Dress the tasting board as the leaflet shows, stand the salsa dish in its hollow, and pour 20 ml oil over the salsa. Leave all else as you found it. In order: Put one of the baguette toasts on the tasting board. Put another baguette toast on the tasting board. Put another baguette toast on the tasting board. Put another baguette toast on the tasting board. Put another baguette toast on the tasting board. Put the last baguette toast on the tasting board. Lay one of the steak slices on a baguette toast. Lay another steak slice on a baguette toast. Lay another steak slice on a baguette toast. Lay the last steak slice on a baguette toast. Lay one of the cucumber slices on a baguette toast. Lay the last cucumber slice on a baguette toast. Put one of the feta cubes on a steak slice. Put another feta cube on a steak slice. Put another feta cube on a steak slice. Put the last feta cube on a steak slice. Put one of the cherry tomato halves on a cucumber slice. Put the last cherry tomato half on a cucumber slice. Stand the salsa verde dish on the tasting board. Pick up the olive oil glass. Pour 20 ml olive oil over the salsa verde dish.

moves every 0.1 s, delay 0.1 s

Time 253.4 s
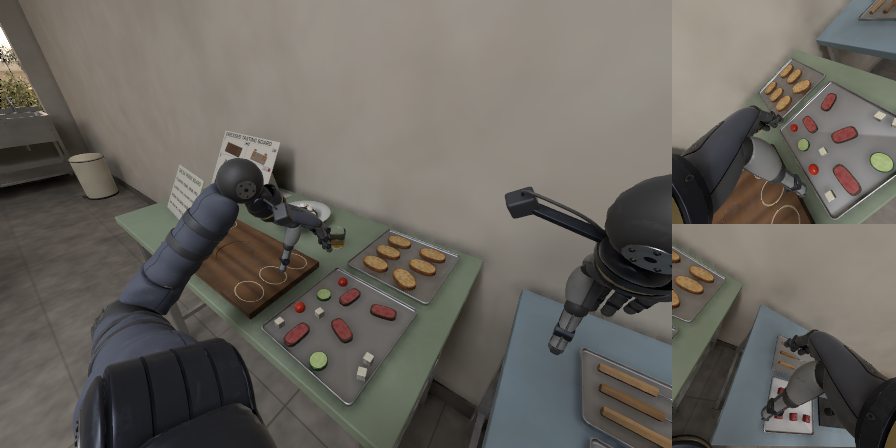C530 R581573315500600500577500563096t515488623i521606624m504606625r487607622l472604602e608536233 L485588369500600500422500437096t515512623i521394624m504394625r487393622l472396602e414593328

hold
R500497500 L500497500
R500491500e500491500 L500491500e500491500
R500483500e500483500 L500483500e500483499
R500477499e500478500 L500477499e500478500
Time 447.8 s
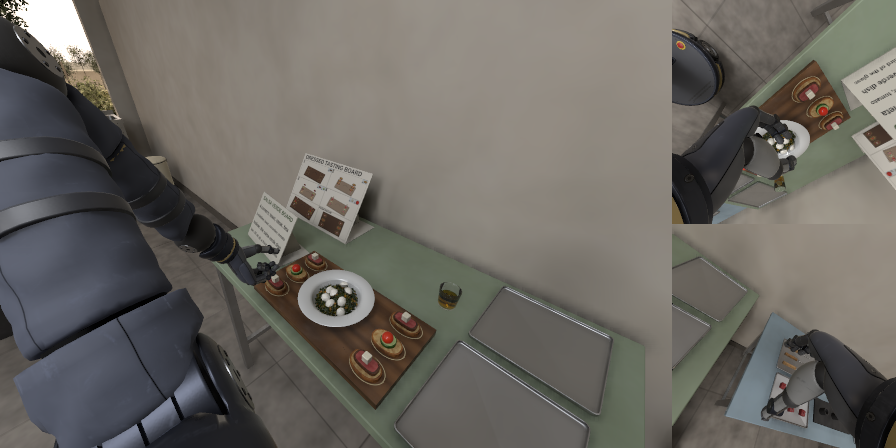C530 R630576252500600500577500563096t515488623i521606624m504606625r487607622l472604602e617551159 L460603389569526567519403518026t515474624i524433625m506432625r490460566l478461560e427500318

L499496502501498499500
hold
hold
hold
L502500500500500499500
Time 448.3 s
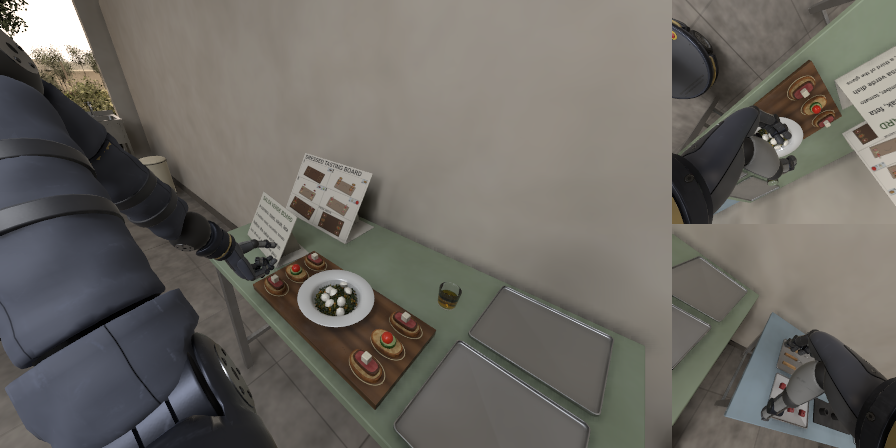C530 R630576252500600500577500563096t515488623i521606624m504606625r487607622l472604602e617551159 L459601390568523570516403516026t515474624i524433625m506432625r490460566l478461560e425500315

L506501500500500497500
L512502501499500494500
L518503501498499491500e498507508
L523503502497499489500e498509511
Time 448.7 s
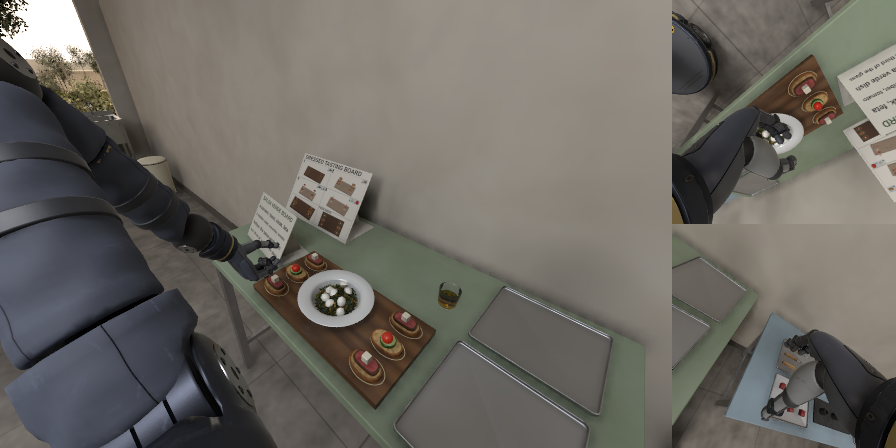C530 R630576252500600500577500563096t515488623i521606624m504606625r487607622l472604602e617551159 L462601390569520570511402517026t515474624i524433625m506432625r490460566l478461560e423502316

L529502502497499486500e496512512
L534501503496498483500e494516513
L538500503495497480500e493520515
L541497503495496477500e493522516
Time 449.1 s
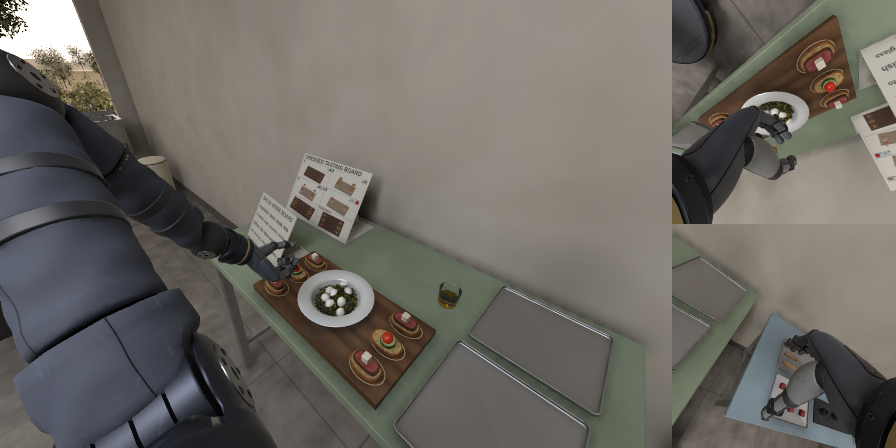C530 R630576252500600500577500563096t515488623i521606624m504606625r487607622l472604602e617551159 L477602392570507571486404523026t515474624i524433625m506432625r490460566l478461560e421509323

L543495503495495476500e493525518
L544492504494494474500e493527518
L544489506492492472500e494532519
L542488507491491471500e495535519
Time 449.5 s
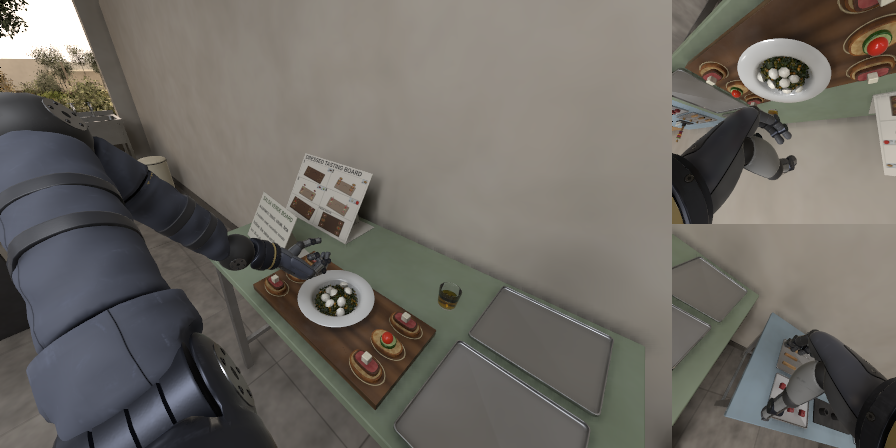C530 R630576252500600500577500563096t515488623i521606624m504606625r487607622l472604602e617551159 L493599393564490576454416527026t515474624i524433625m506432625r490460566l478461560e419518329

L538487508490490470500e497537519
L534487509488488469500e498540518
L530488510486486470500e501542517
L526491510484485471500e504543516
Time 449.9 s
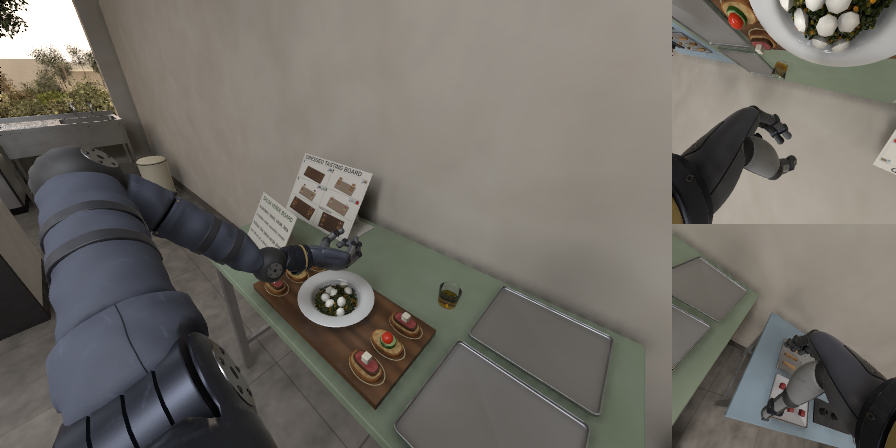C530 R630576252500600500577500563096t515488623i521606624m504606625r487607622l472604602e617551159 L511592398539478590414456526026t515474624i524433625m506432625r490460566l478461560e417539339

L521495510482484471500e507545515
L517500510480483473500
L514506508477483475500
L513512505474483476500
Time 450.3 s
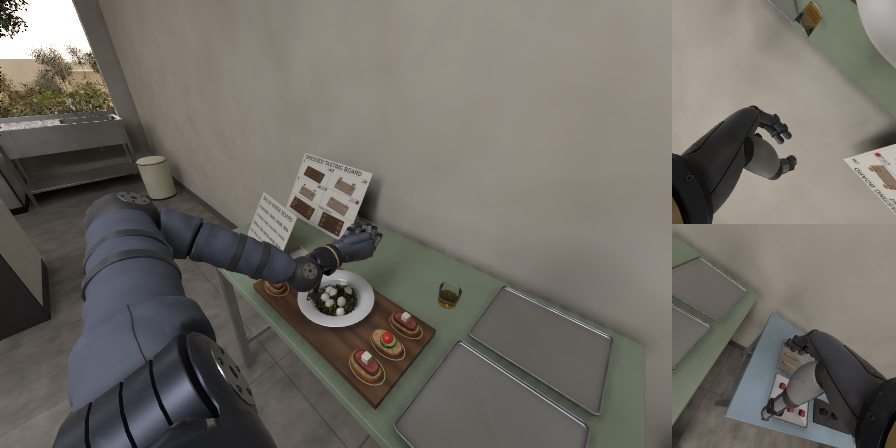C530 R630576252500600500577500563096t515488623i521606624m504606625r487607622l472604602e617551159 L519592404508496600400502508026t515474624i524433625m506432625r490460566l478461560e421559345

L512516503472484477500
L512518500470485478500e515540504
L513519496469487478500e516538502
L514520492468488479500e515534501
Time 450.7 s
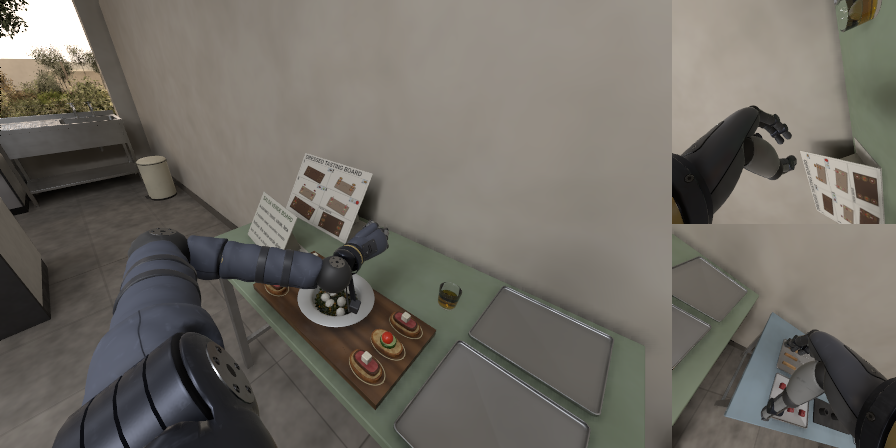C530 R630576252500600500577500563096t515488623i521606624m504606625r487607622l472604602e617551159 L523601404491540591409533476026t515474624i524433625m506432625r490460566l478461560e427577347

L516516489467489479500e517529501
L517514486467490479500e515525500
L518511484468491479500e516521500
L519507482469492480500e516519500
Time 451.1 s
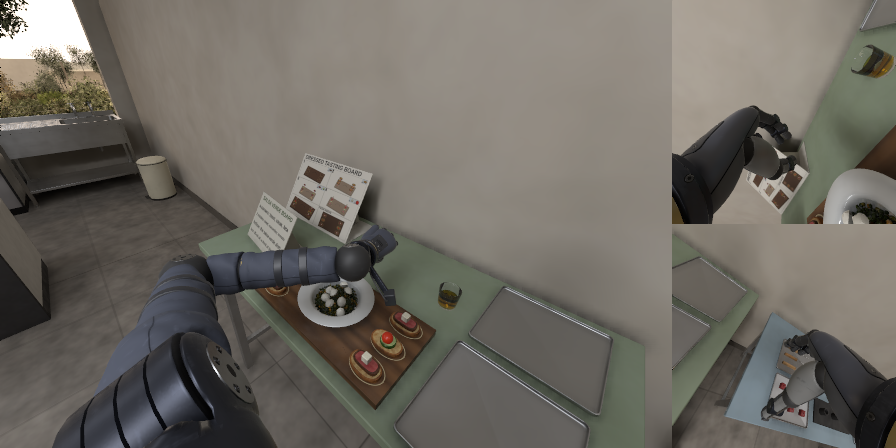C530 R630576252500600500577500563096t515488623i521606624m504606625r487607622l472604602e617551159 L531609398498581559428540444026t515474624i524433625m506432625r490460566l478461560e434588347

L519502481470494482500e515518499
L519499479472495484500e515516499
L518497479474496485500
L517495480476497486500
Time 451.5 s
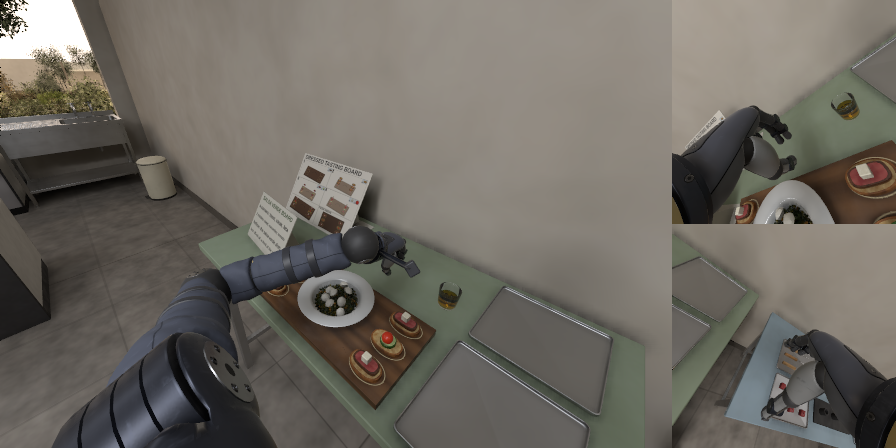C530 R630576252500600500577500563096t515488623i521606624m504606625r487607622l472604602e617551159 L540611387519596519443527422026t515474624i524433625m506432625r490460566l478461560e441595347

L515492481478498488500
L513491482480498490500
L511491484483499492500
L509492486486500493500
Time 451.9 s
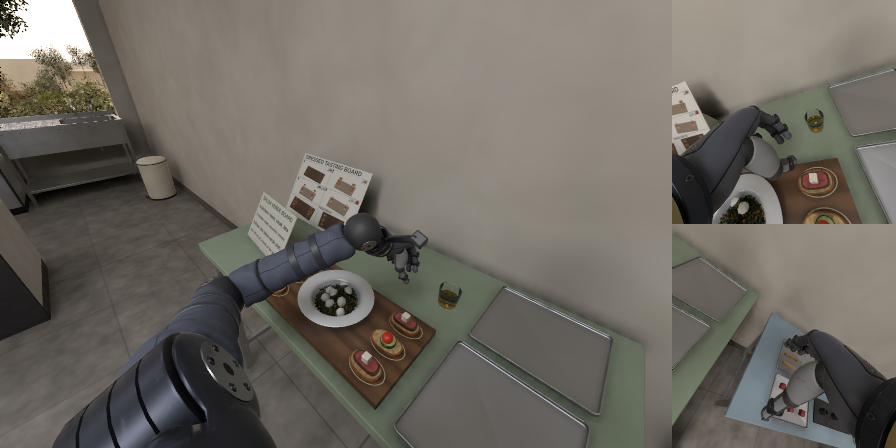C530 R630576252500600500577500563096t515488623i521606624m504606625r487607622l472604602e617551159 L548607378536593489449510414026t515474624i524433625m506432625r490460566l478461560e446599346

L507493489489500494500
L505495492492500496500
L502496496495500498500
L501498498498500499500
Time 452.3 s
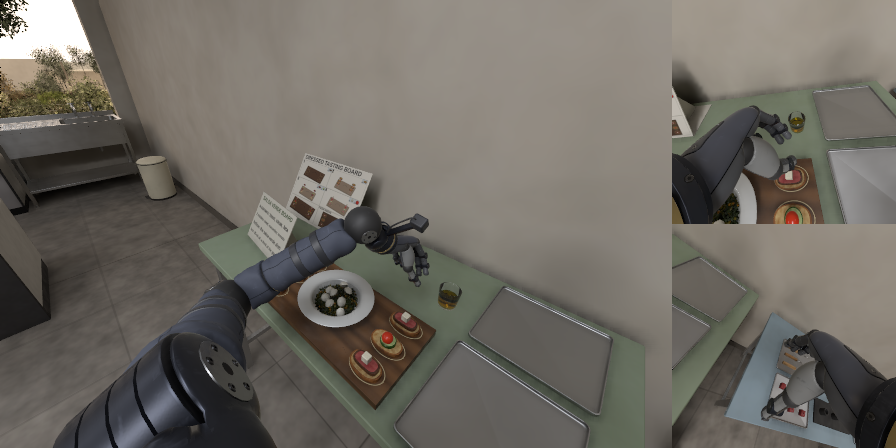C530 R630576252500600500577500563096t515488623i521606624m504606625r487607622l472604602e617551159 L551605373542587476450501414026t515474624i524433625m506432625r490460566l478461560e447600346

hold
hold
hold
L500500502e502504499
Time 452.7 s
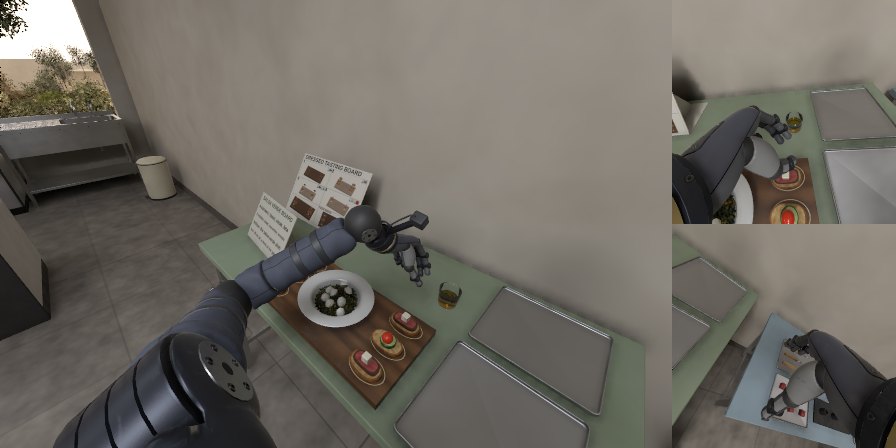C530 R630576252500600500577500563096t515488623i521606624m504606625r487607622l472604602e617551159 L551604373543587475450500414026t515474624i524433625m506432625r490460566l478461560e447600346

L503499508501499499500e507506499
L507499518501498498500e513508499
L512499528502497497500e521510499
L516500535502497497500e530511499
